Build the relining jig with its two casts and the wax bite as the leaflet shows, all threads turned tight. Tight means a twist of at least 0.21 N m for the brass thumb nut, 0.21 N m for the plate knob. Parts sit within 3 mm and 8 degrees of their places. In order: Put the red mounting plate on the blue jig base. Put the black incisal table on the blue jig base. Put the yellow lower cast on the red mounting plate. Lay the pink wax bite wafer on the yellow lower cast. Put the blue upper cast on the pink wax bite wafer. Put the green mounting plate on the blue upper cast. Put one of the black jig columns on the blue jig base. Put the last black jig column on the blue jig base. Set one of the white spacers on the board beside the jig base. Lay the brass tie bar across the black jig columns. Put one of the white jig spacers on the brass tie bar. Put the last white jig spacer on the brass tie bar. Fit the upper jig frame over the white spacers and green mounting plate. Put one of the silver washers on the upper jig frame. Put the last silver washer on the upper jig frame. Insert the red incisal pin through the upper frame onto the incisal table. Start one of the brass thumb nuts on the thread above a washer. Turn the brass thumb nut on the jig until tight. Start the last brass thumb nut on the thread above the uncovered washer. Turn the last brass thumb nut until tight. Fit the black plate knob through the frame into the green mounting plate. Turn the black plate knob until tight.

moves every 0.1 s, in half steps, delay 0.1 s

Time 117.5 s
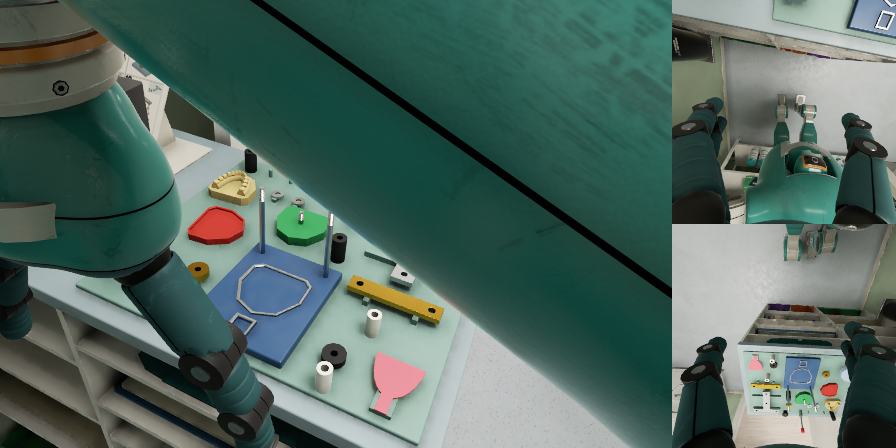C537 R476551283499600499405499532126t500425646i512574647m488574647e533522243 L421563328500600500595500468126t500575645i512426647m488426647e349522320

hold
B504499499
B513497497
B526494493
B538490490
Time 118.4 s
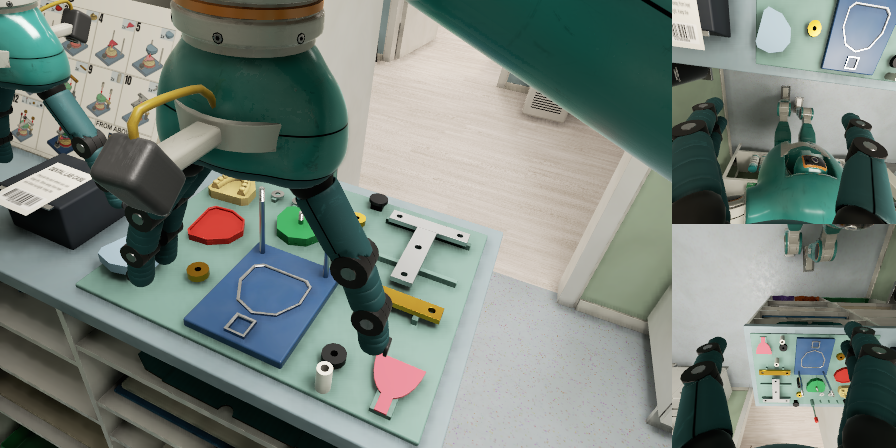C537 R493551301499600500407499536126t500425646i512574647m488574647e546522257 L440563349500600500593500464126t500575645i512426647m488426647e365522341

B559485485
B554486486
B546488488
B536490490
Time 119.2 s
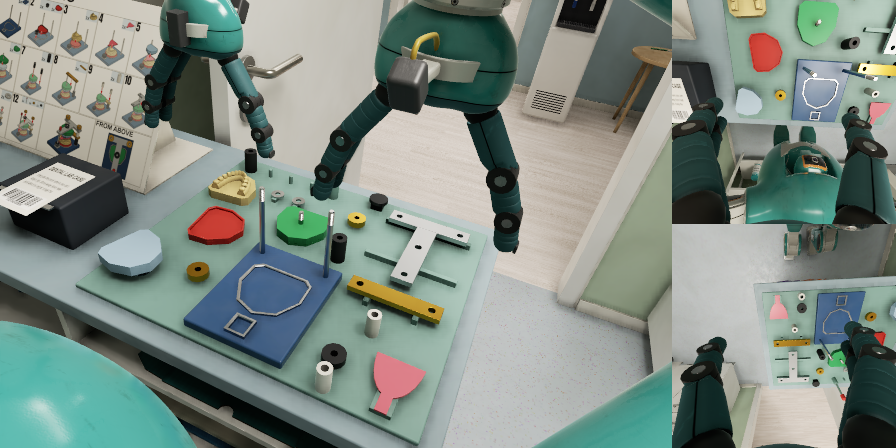C537 R518551325499600499409499542126t500425646i512574647m488574647e570522279 L468563376500600500591500458126t500575645i512426647m488426647e395522375

hold
hold
hold
hold
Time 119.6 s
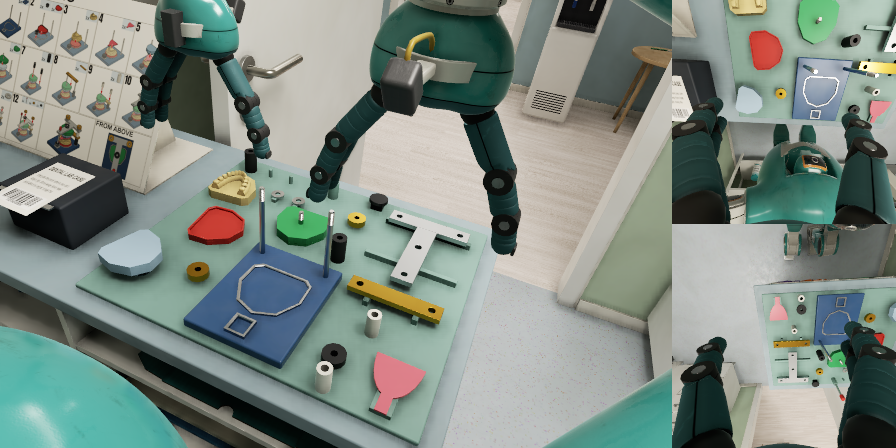C537 R518551324499600500409499542126t500425646i512574647m488574647e569522279 L467563375500600500591500458126t500575645i512426647m488426647e395522375

hold
R502506516t500506500i500494500m500494500 L499512507500484500500t500493500i500507500m500507500
R504516537t500512500i500488500m500488500 L498528516500466500500t500488500i500512500m500512500
R507524564502500499500t500511500i500489500m500489500 L494550528498440501500t500489500i500511500m500511500
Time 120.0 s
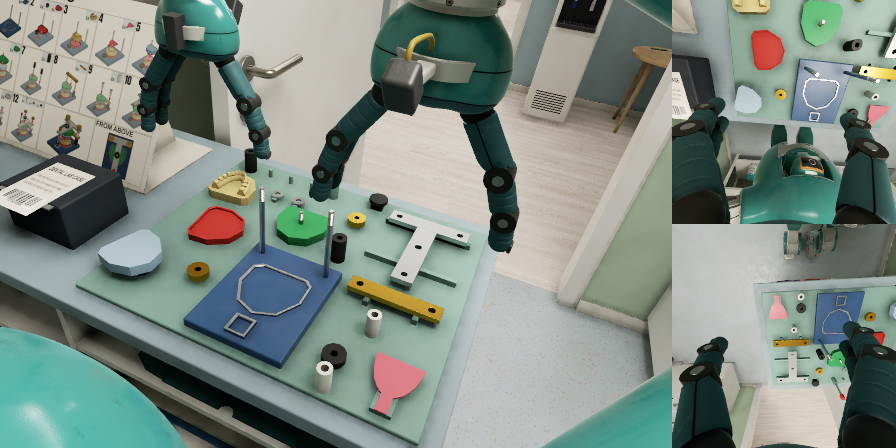C537 R518552326499600500409499542123t500429646i512570647m488570647e569522279 L467565376500600500594500466123t500571646i512431647m488431647e395522375

R507530586504500498500t500509499i500490499m500490499 L491568536498420501500t500491500i500510500m500510500
R509532598504500498500t500507500i500490500m500490500e483508554 L491580541498408501500t500494500i500504500m500504500e484514509
R511532601504500498500t500506500i500489500m500489500e479508554 L491582541498404501500i500504500m500504500e488512507
R511530601506500498500t500506500i500488500m500488500e478510557 L491582541501404502500t500497502i500506501m500506501e491516510
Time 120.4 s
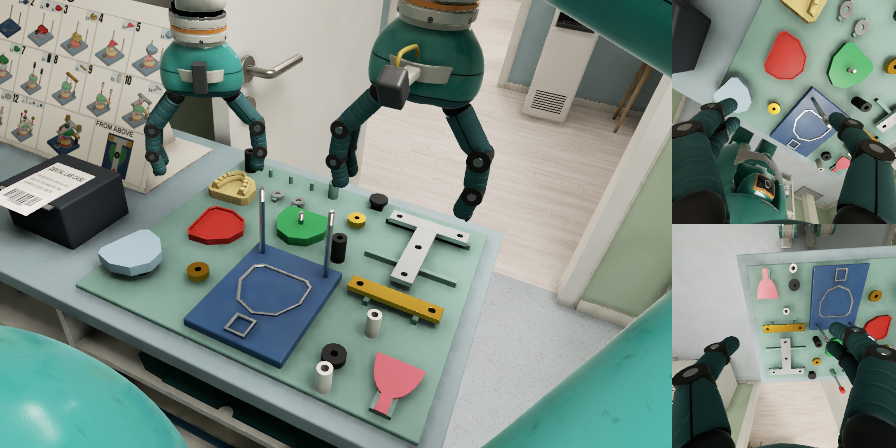C537 R520558345500600501409499542097t500441646i512555647m488555647e567524290 L465579383500600499597501525101t500559646i512441647m488441647e392526377

R511530601t500507500i500489500m500489500e477514559 L489580543501404502500t500502500i500502500m500502500e496518510
R511528601504500500500t500507500i500489500m500489500e472514559 L489578543499406503500t500496500i500504500m500504500e497516510
R511528601506500500500t500508500i500488500m500488500e468516558 L492572538499410503500t500482500i500514500m500514500
R510530599506500498500t500508500i500488500m500488500e464518560 L494552528501430502500t500497500i500501500m500501500
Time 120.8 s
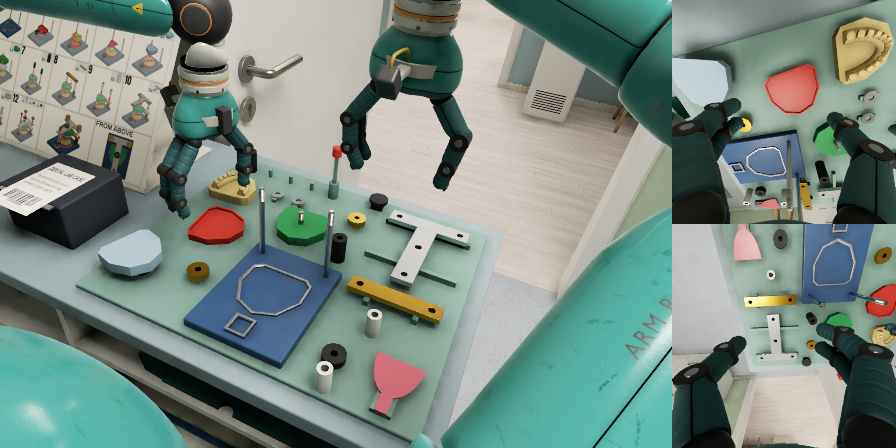C537 R522565367500600504409498542075t500449646i512542647m488542647e561527303 L463597392499600497558503581093t500556647i512446647m488446647e391529379

R508530600506500498500t500509500i500495500m500495500e458522562 L495532519500454500500t500505498i500494499m500494499
R508532600t500509500i500495500m500495500e454524562 L497514510500478500500t500510498i500491499m500491499
R510536599504500498500t500510500i500496500m500496500e448528562 Lt500505499
R509538598506500498500t500500499i500498500m500498500
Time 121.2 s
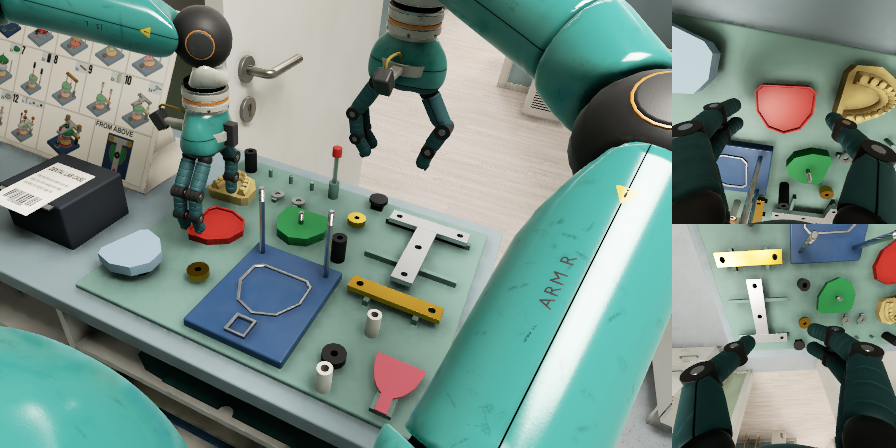C537 R524571389501600506409498542056t500460646i512533647m488533647e552532316 L462603396499600497532503595096t500557645i512445647m488445647e392531380

R510546593t500509498i500491498m500491498 L500500500500500500500
R509556585504500500500t500504500i500499500m500499500
R506568573504500500500t500505500 L500500500
R504578546504500498500t500506500i500497500m500497500
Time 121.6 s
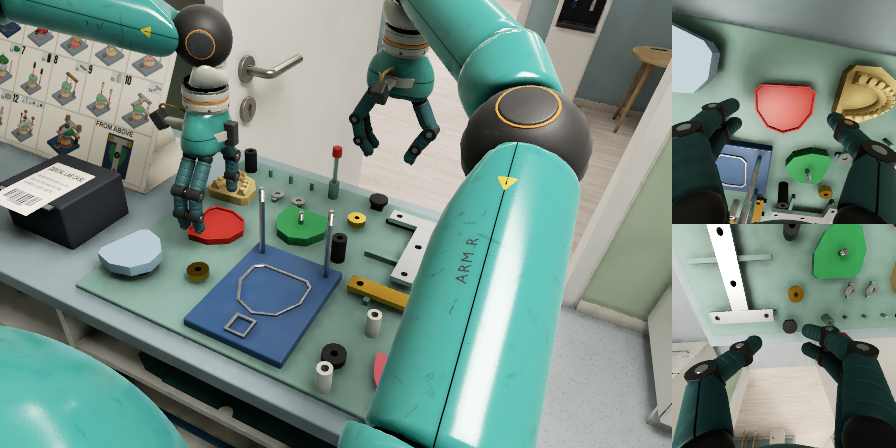C537 R526582408501600509409497542044t500467645i512528646m488528646e539540330 L462603396499600497532503595097t500558645i512444646m488444646e392531380

R501582519t500502500i500501500m500501500
R502570506e523526499
R503548501e517512495
R499524498
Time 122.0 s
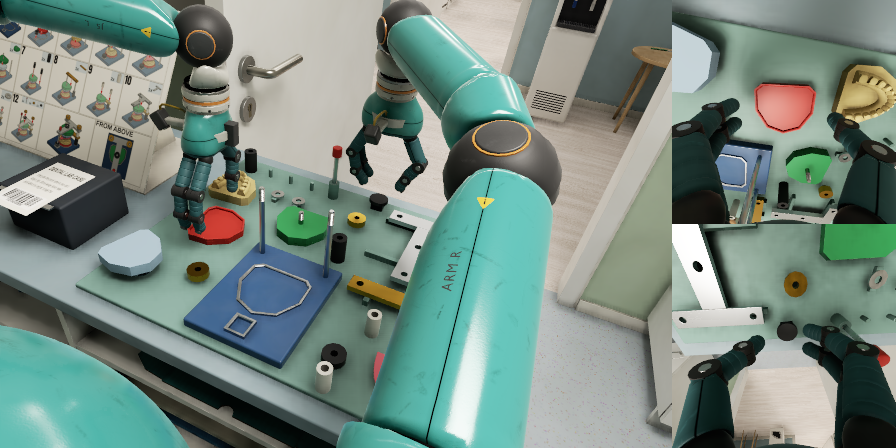C537 R527598412502599510409497542042t500470645i512529647m488529647e538549334 L463603396499600497532503595097t500558645i512444646m488444646e392531380

hold
hold
hold
L497518499t500494500i500505500m500505500
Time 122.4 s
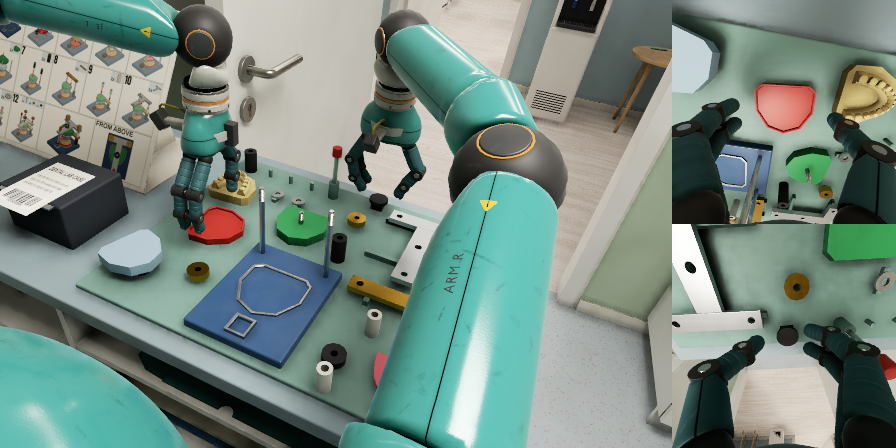C537 R526600412502599510409497542043t500469645i512530647m488530647e539550333 L462603396499600497532503595097t500558645i512444646m488444646e392531380

L493534499t500493500
L493536499500498500500t500495500i500505500m500505500
L497528499i500505500m500505500
L499520498i500505500m500505500
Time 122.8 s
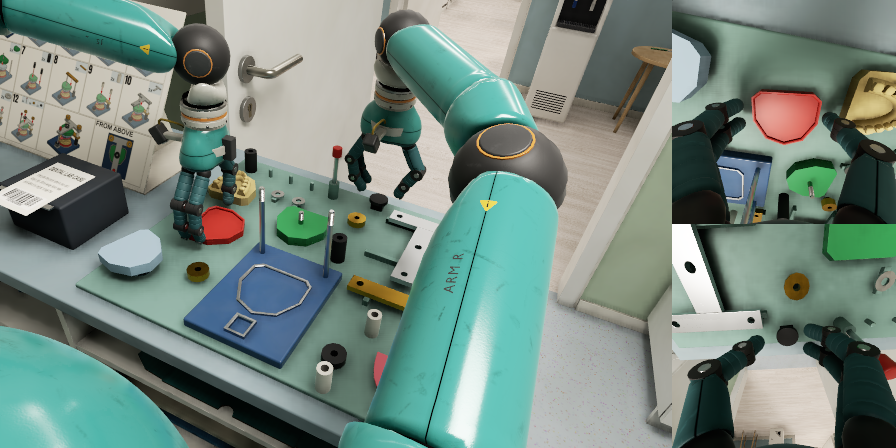C537 R526600412502599510409497542043t500469645i512530647m488530647e539550333 L461609395499600497531503595087t500552645i512449646m488449646e391533381

L500512500t500498500i500505500m500505500
Lt500497500i500505500m500505500
Lt500496500i500505500m500505500
Lt500499500i500505500m500505500
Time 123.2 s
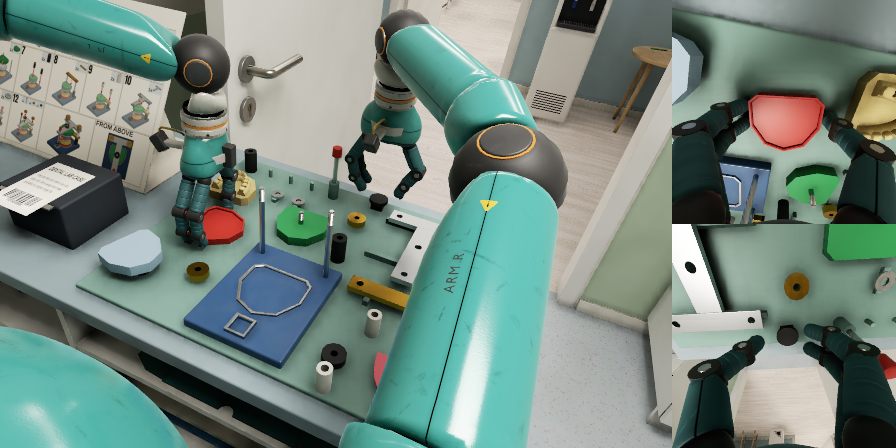C537 R526600412502599510409497542043t500469645i512530647m488530647e539550333 L461611395499600497531503595080t500551645i512454646m488454646e391534382

Lt500499500i500501500m500501500
Lt500494500i500503500m500503500
Lt500490500i500505500m500505500
hold
L499498498t500490500i500507500m500508500
L498482496500502500500i500508500
L495462489500508500500
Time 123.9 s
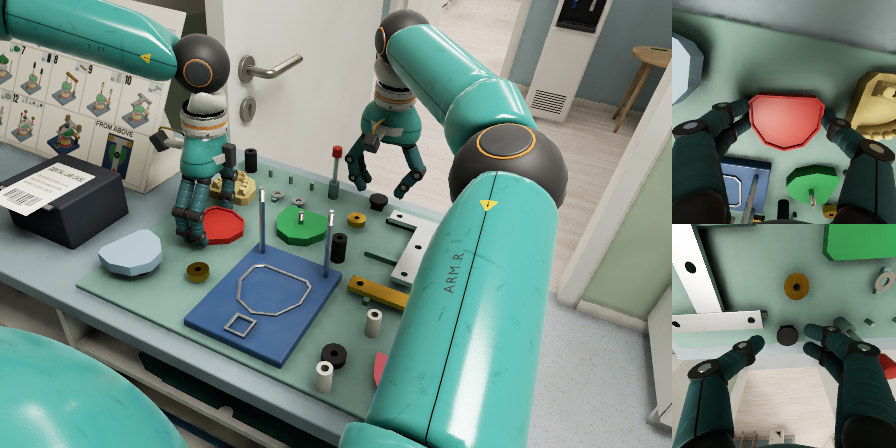C537 R526600412502599510409497542043t500469645i512530647m488530647e539550333 L461611395499600497531503595077t500550645i512455646m488455646e391534382

L487450462500524500500i500507500
L478448431501544502500
L478458408500564500500e472476479
R500500500 L486474398500582500500e485480484
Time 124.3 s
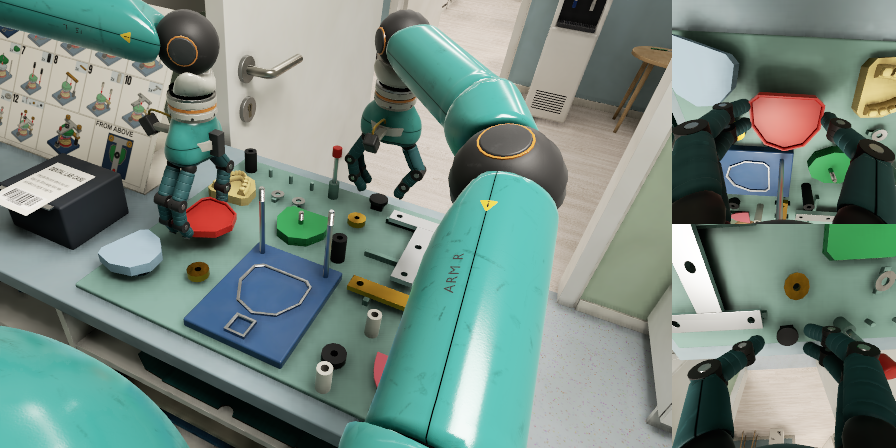C537 R526600412502599510409497542043t500469645i512530647m488530647e539550333 L459601387498600498547502588077t500550645i512456647m488455647e387531379

L507490400498594501500e513486495
L533502411498602501500e547492505
L564510435498604501500e581500513
L589516458498600501500e602510517
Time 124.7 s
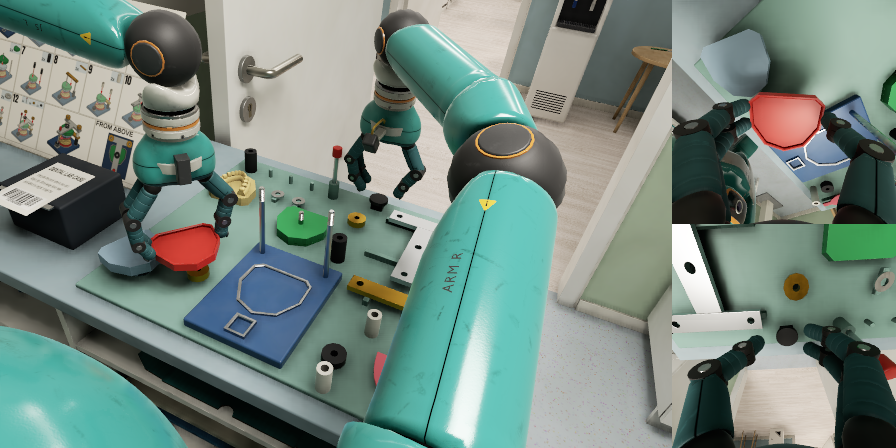C537 R526600412502599510409497542043t500469645i512530647m488530647e539550333 L460598367497600500592502539077t500550645i512456647m488455647e389527377

L602522480498590501500e612520515
L602522497499576498500e603526510
L582518506499556498500e580526504
L557512507499536498500e552518500
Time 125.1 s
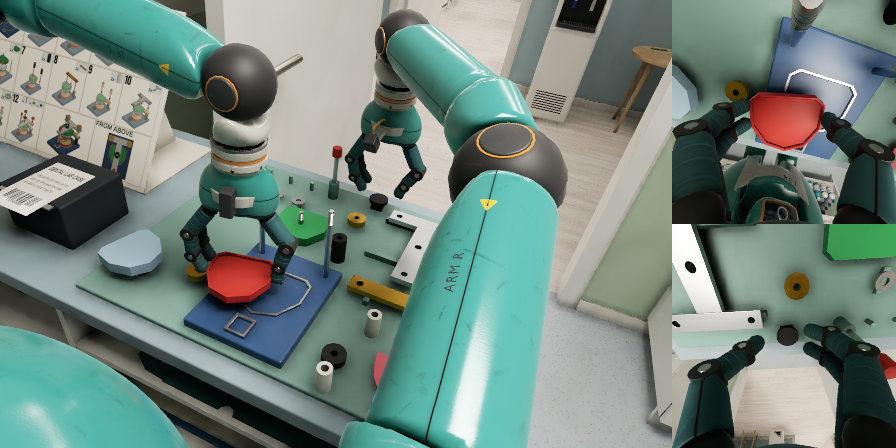C537 R527600412502599510409497542043t500469645i512530647m488530647e539549333 L481602361497600501596503474077t500550645i512456647m488455647e412531380

L528506506499516498500
hold
hold
L498500501502500499500
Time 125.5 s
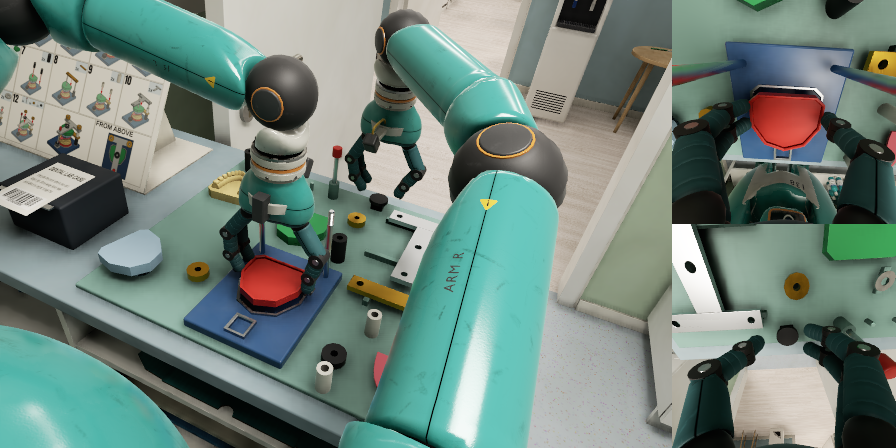C537 R526600412502599510409497542043t500469645i512530647m488530647e539549333 L488604362497600501591503458077t500550645i512456647m488455647e419533380

hold
L500500500500500500500
hold
L501506502
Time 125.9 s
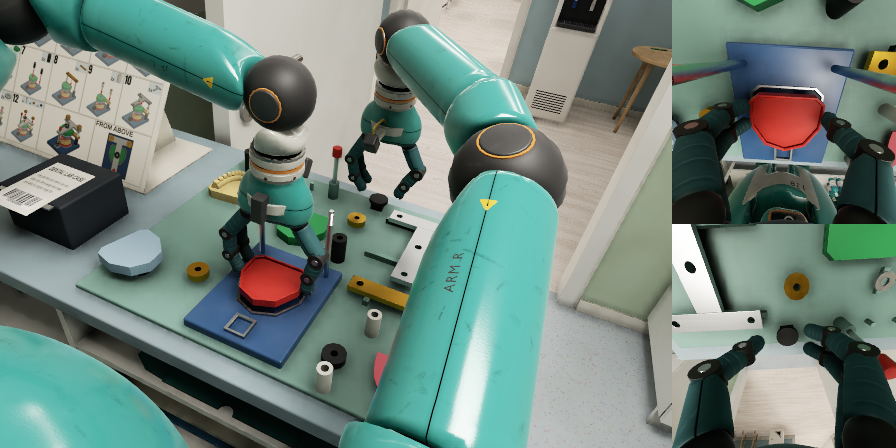C537 R526600412502599510409497542043t500469645i512530647m488530647e539549333 L488604362498600501591503458077t500550645i512456647m488455647e419533380

L501510502
L501514502
L500512500500502500500
L500508500
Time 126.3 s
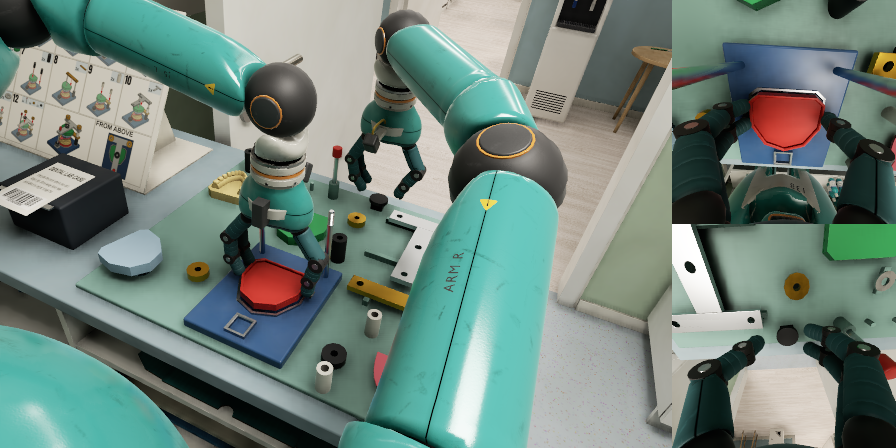C537 R526600412502599510409497542043t500469645i512530647m488530647e539549333 L488606363497600501591503458077t500550645i512456647m488455647e419534381

hold
hold
hold
R502518514501500502500t500504500i500495500m500495500 L500502500t500495500i500504500m500504500
R503536524 Lt500501500i500500501m500500501
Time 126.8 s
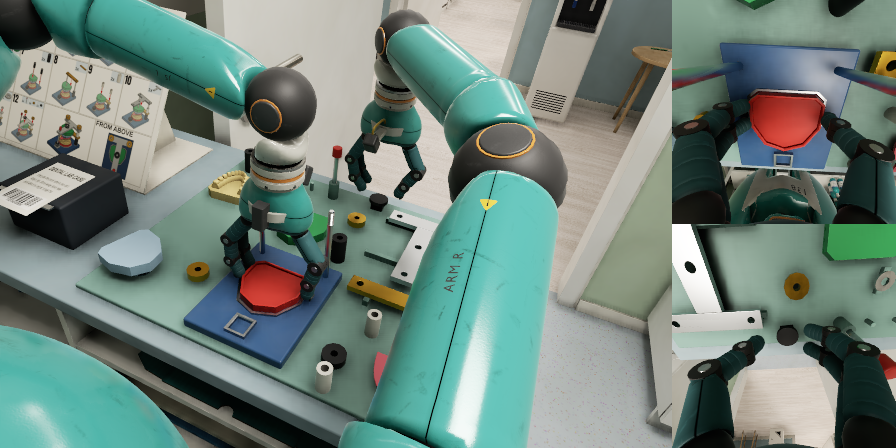C537 R526600412502599510409497542043t500469645i512530647m488530647e539549333 L488607362497600501590503457077t500550645i512456647m488455647e419535381

R504540520501500502500t500504500i500495500m500495500 Lt500502500i500498500m500498500
R502530510t500504500i500495500m500495500 Lt500503500i500497500m500497500
R500518504t500504500i500495500m500495500 Lt500503500i500496500m500496500
R499512503500500500500t500504500i500495500m500495500 L500498500t500507500i500491500m500492500
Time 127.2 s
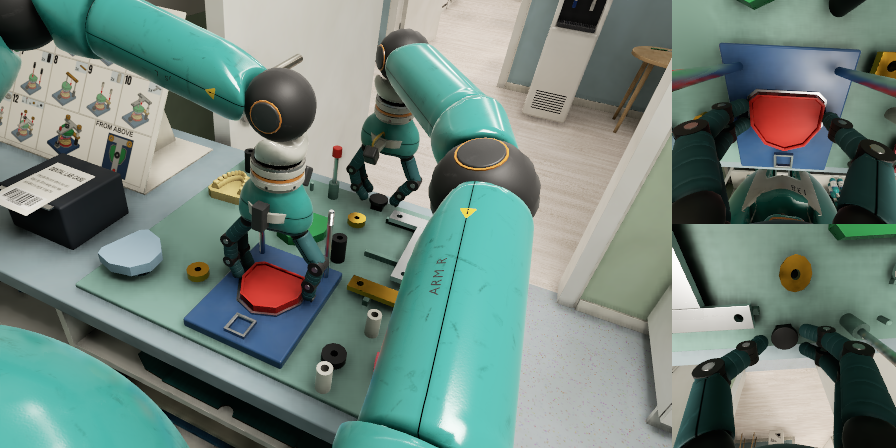C537 R527607416500599511409496542032t500474645i512524647m488524647e536555336 L488607363498600501590503457082t500552645i512454647m488453647e419535381

R500506500t500504500i500495500m500495500 L499484503i500491500m500491500
Rt500501500i500495500m500495500 L497468508t500503500
Rt500502499i500498499m500498499 L487460531500498500500
Rt500509497i500494497m500494497 L477460559500496500500
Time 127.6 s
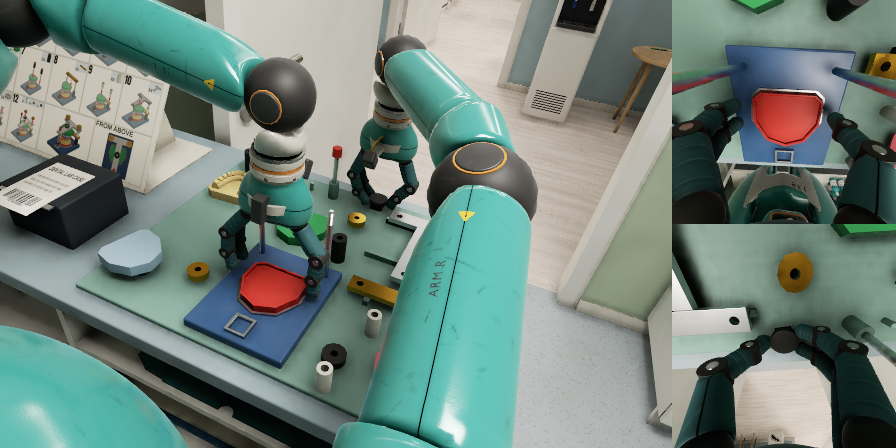C537 R527608416500599511409496542025t500477645i512519647m488519647e536556336 L488604363498600501590503457097t500558645i512445647m488445647e418533381

Rt500515495i500490496m500490496 L467470583500496500500
Rt500516494i500489496m500489496 L460484598500496500500
L458494603501494502500e454512510
R500496500 L458498603503494501500e462510507
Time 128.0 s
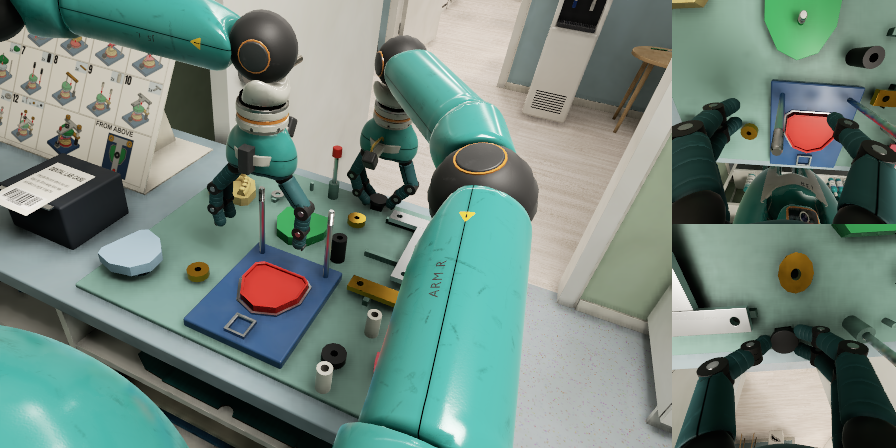C537 R527608416500599511410496542023t500479645i512518646m488518646e537556336 L481597379498600501592502460097t500558645i512444647m488444647e408535383

R500480500 L458500603502494499500
R498460496 L458504603
R490434485 L460506603502496499500
R482412471500502500500 L462504597503494501500
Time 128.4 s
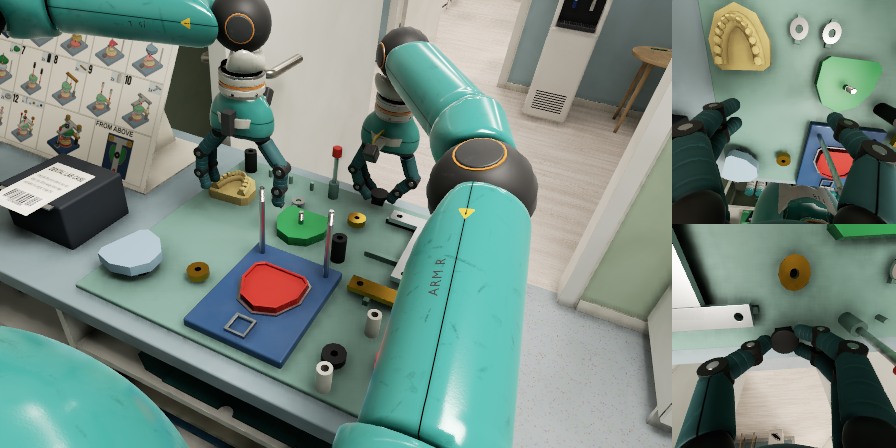C537 R527604416500599511409496542022t500479645i512518646m488519646e536554336 L472597402498600501593502464097t500558645i512444647m488444647e401538385

R470410454e524440469 L470502575
R462422438e534438460 L480500551
R453434426e538444454 L489500526
R448446420500502500500e536450455 L497500508
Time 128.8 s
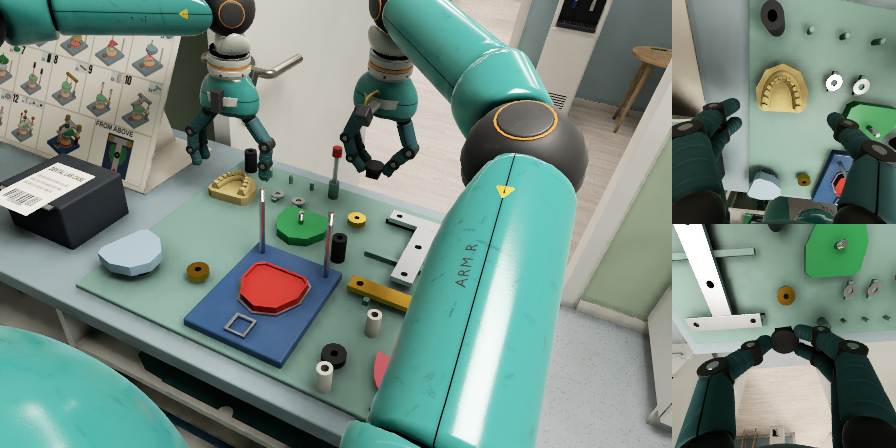C537 R521586406501599511410496543022t500479645i512518646m488519646e541542330 L465598418497600501594503466097t500558645i512444647m488444647e399542386

R445456417e532458457 L500498500502498499500
R443468413499502503500e527464461
R440478412499502503500e524470462
R440486410e518472465
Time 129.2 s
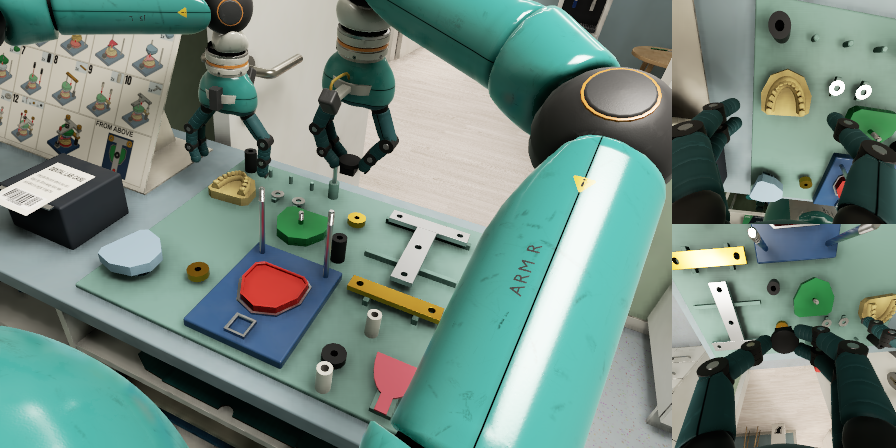C537 R509577388501599511410496544022t500479644i512518646m488519646e548532320 L465598419497600502594503467097t500558645i512444647m488444647e399541386

R439496408498502501500e512476471 L500500500
R437502409e507478475
R438512411498502501500e504480479
R441526414e501486487
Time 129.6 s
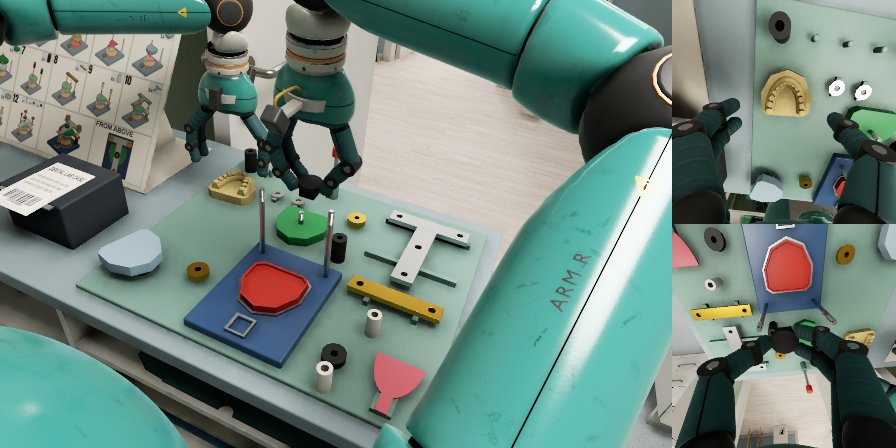C537 R496575368501599511411496546022t500479644i512518646m488519646e551526313 L465598419497600502594503467097t500558645i512444647m488444647e399541386

R445540417499502503500e499490492
R448554424e496494500
R457572437e492506512
R466582453e489512520
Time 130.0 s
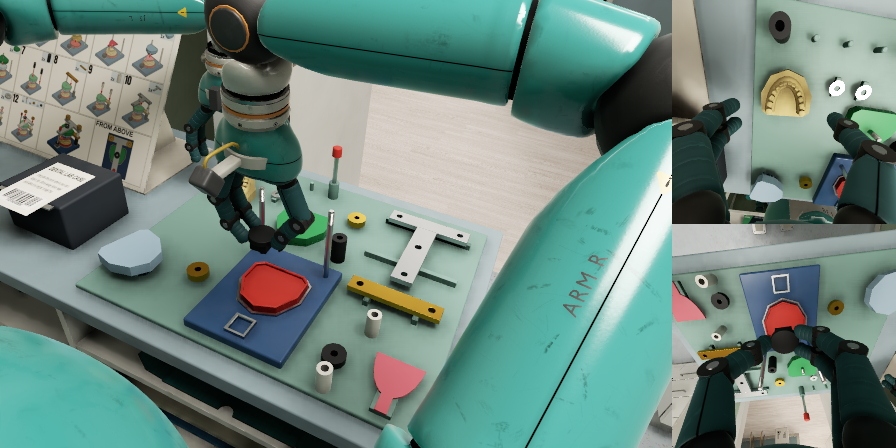C537 R484584350501599511412496547022t500479644i512518646m488519646e551524311 L465598419497600502594503467097t500558645i512444647m488444647e399541386

R481572473
R491552489
R497526497
hold
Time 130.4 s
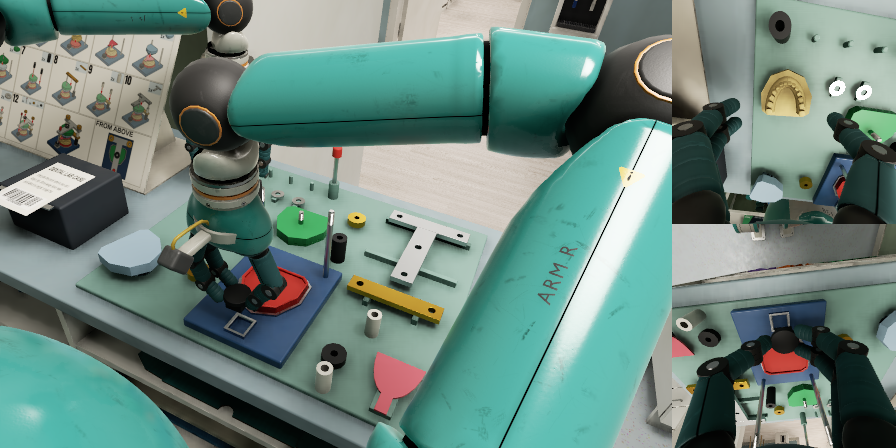C537 R480599344501599510412496547022t500479644i512518646m488519646e549527315 L465598419497600502594503467097t500558645i512444647m488444647e399542386

R500500500
hold
R502502499 Lt500496500i500503500m500503500
R503508497500502500500 Lt500495500i500501500m500501500
R504514494499504498500 Lt500490500i500505500m500505500
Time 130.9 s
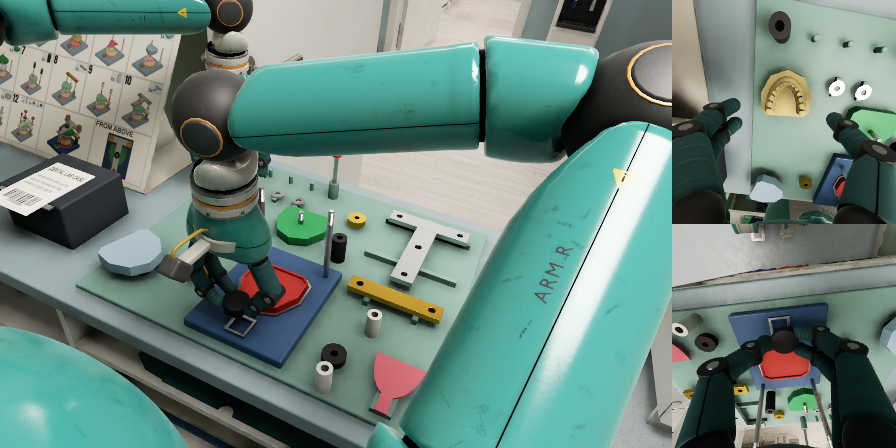C537 R480600343500599510412496547022t500479644i512518646m488519646e549527315 L465598419497600502594503467094t500556645i512445647m488445647e399542386

R502518495497502499500 Lt500499500i500501500m500501500
R501518497 Lt500495500i500506500m500506500
R502518499 Lt500504500i500499500m500499500
R500514500 Lt500503500i500499500m500499500
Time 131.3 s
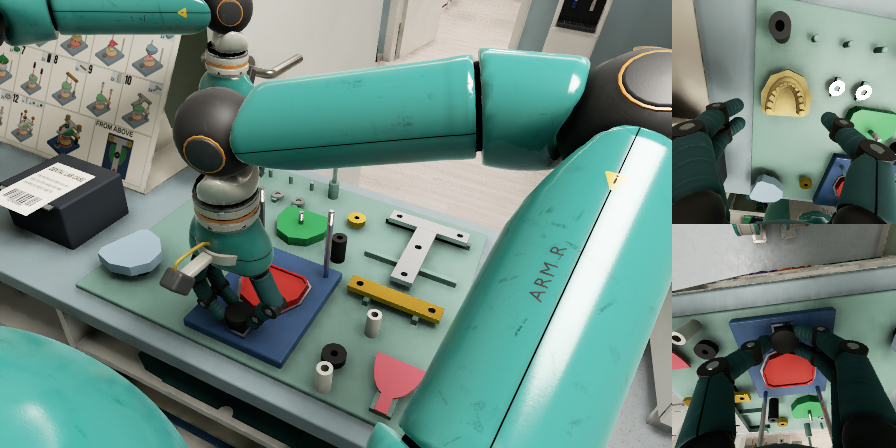C537 R480604342501600509413497548022t500479644i512518646m488519646e549529316 L465598419497600502594503467084t500550646i512449647m488449647e399542386

R500508500
R499504498
hold
hold
R499496498
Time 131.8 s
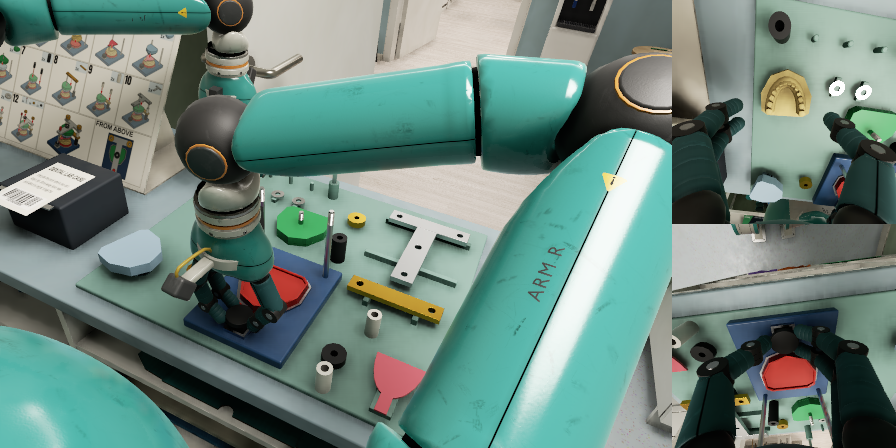C537 R480605342501600509413496548022t500479644i512518646m488519646e549529317 L465598419497600502594503467090t500554646i512447647m488447647e399542386

R499488498
R500482500
R501480502
hold
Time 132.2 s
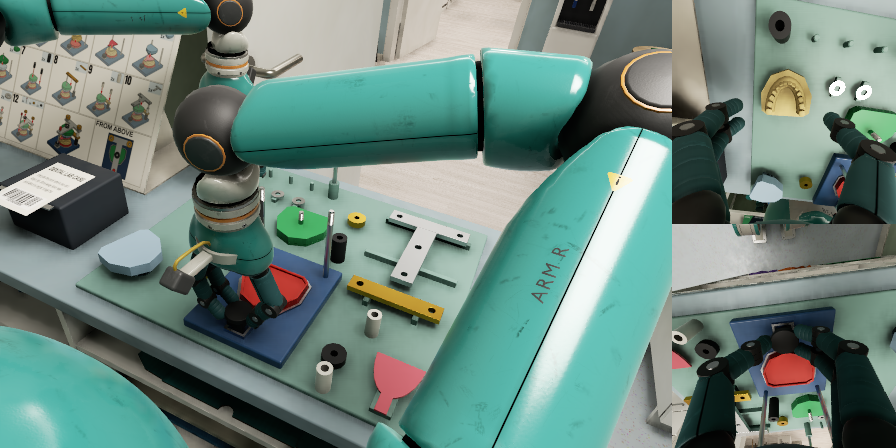C537 R480602342501600509413497548022t500479644i512518646m488519646e550529316 L465598419497600502594503467090t500554646i512447647m488447647e399542386

R500496500
hold
hold
R499510498500502500500
R497518499
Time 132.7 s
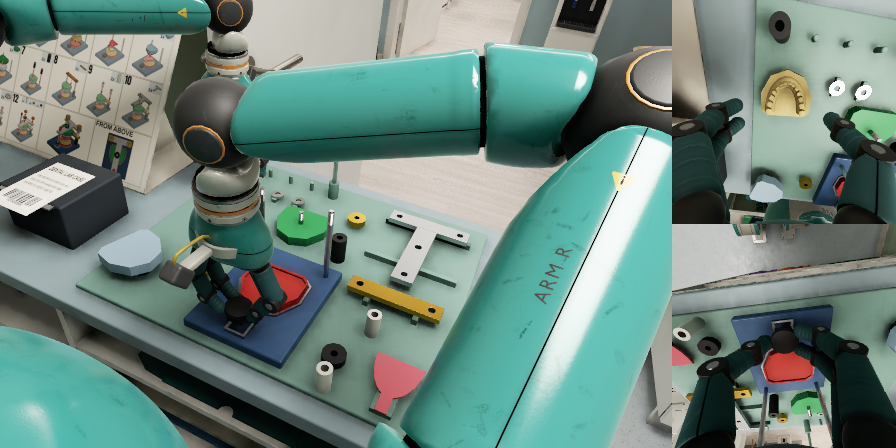C537 R480601342501600509413496549022t500479644i512518646m488519646e550528316 L465598419497600502594503467090t500554646i512447647m488447647e399542386

R498522501
R500518500e495502504
R500510500
R499506498
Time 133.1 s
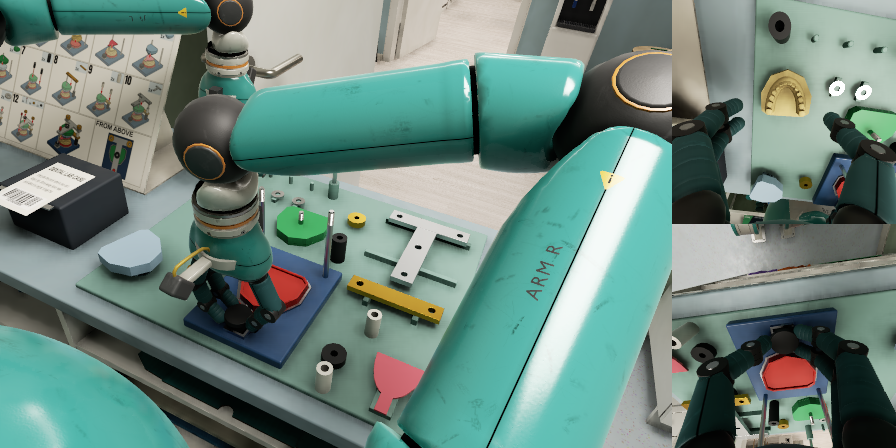C537 R480605342501600509413496549022t500479644i512518646m488519646e549529317 L465598419497600502594503467090t500554646i512447647m488447647e399542386

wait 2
R499498498
R499490498
R500486500
R501482502
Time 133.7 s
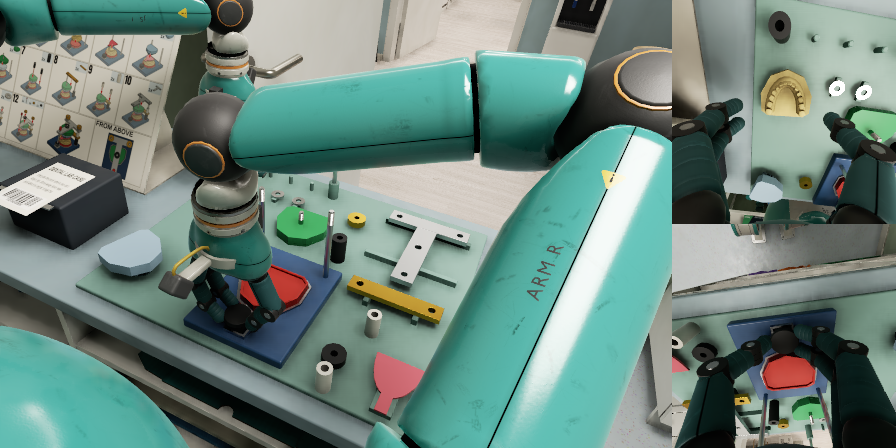C537 R480604342501600509413497549022t500479644i512518646m488518646e549529317 L465598419497600502594503467090t500554646i512447647m488447647e399542386

R500488500
hold
hold
hold
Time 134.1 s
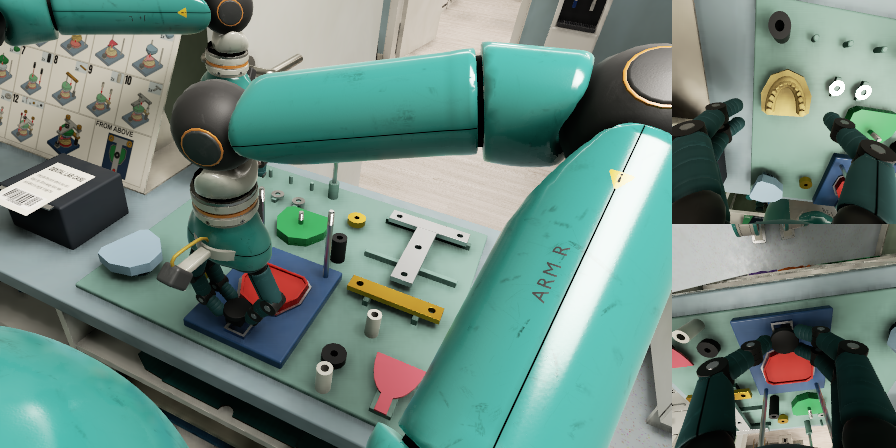C537 R480602342501600509413496549022t500479644i512518646m488518646e549528316 L465598419497600502594503467090t500554646i512447647m488447647e399542386

R503508501
R503516501500502500500
R500520500
R500518500
R500512500
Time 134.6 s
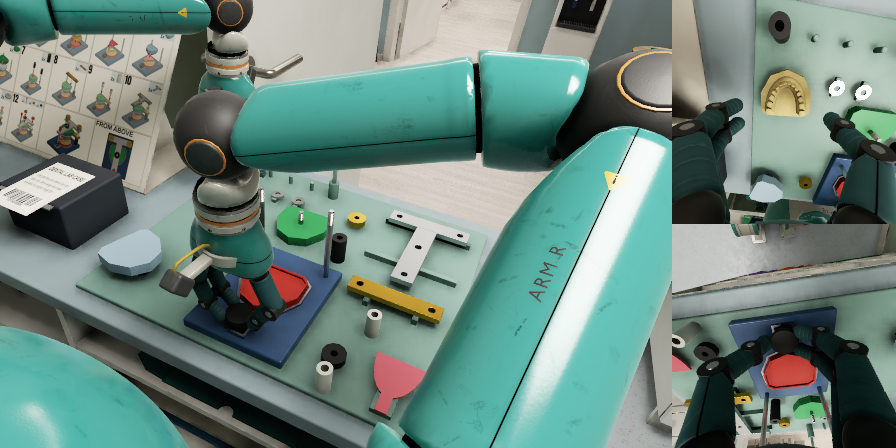C537 R480605342501600509413497550022t500479644i512518646m488518646e549529317 L465598419497600502594503467090t500554646i512447647m488447647e399542386

hold
hold
R499508498t500507498i500494499m500494499 L500528500t500494500i500504500m500504500
R499510498t500501500i500499500m500499500 L500552500
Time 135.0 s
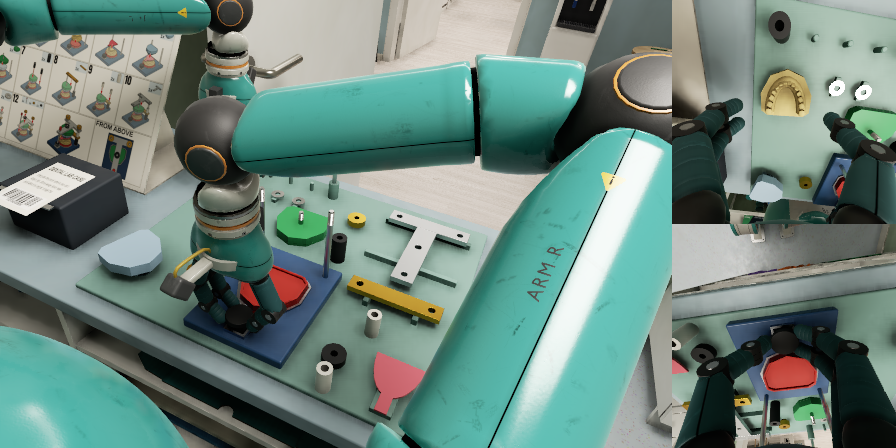C537 R480605343501600510413496550022t500479644i512518646m488519646e549529317 L465598419498600502594503467089t500553646i512447647m488447647e399542386

Rt500499500i500502500m500501500 L498556501i500504500m500504500
Rt500498500i500503500m500503500 L498542501i500504500m500504500e500510504
Rt500497500i500504500m500503500 L500528500i500504500m500504500
R502498499t500492500i500509500m500509500 L500514500t500499500i500504500m500504500
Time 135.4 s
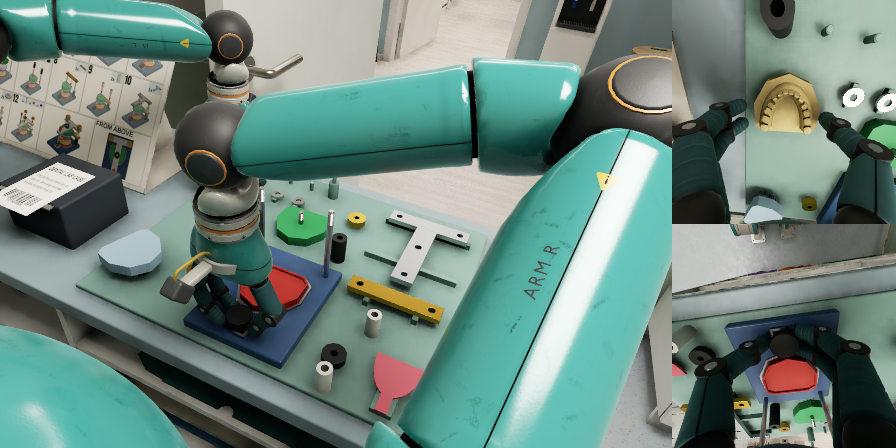C537 R480606342501600509413497550027t500476645i512521646m488521646e549530318 L465609419497600502594503467079t500548646i512452647m488452647e399545387

R502484499t500494500 L500508500t500498500i500504500m500505500
R506468500i500506500 Lt500497500i500504500m500505500
R527464493498498501500t500498500 Lt500497500i500505500m500505500
R553468487e546494453 Lt500501500i500505500m500505500
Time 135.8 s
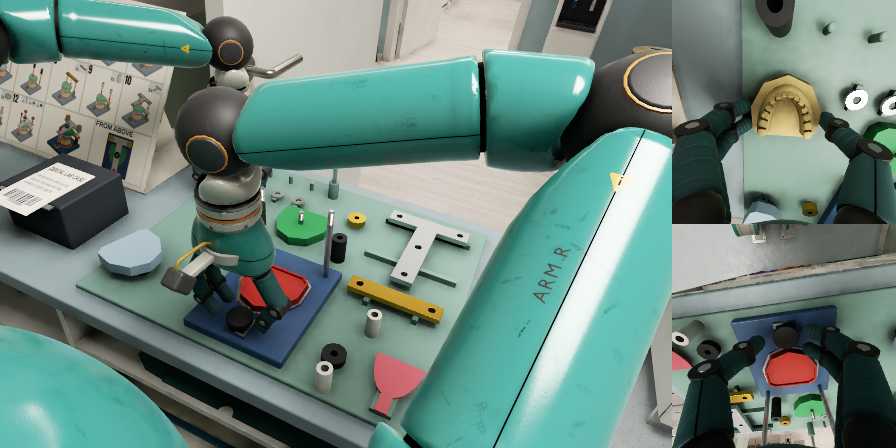C537 R481602342501600509413496550042t500470645i512529646m488529646e550529316 L465611419497600502594503467073t500547646i512457647m488457647e399546388

R582480480496496500500e567504436 Li500505500m500500499
R600488475494496500500e579516423 Lt500496500i500502500m500502500
R610498473492496501500e582530415 Lt500490500i500504500m500504500
R608502473492494501500t500500501e573534414 Lt500486499i500506499m500508499
